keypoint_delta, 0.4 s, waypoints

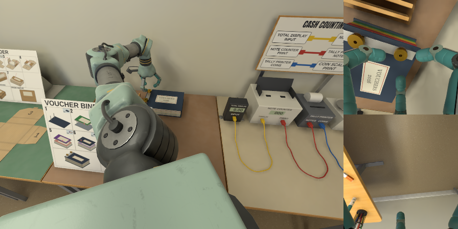R 436 444 -680, 0 100 0, 71 0 70, 142, tips 0 -101 134, 88 51 134, -88 50 134. L -132 545 715, -1 100 0, -65 0 76, 51, tips 0 34 135, 29 -17 135, -29 -17 135. Base. Head 72 47. Camera 643, 0 74 68, 100 0 0

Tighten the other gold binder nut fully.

R500500499501501501501501501i499499501m499500500 L500418499497500504502500497t500500500i500500500m500500500 B500500499 E499500
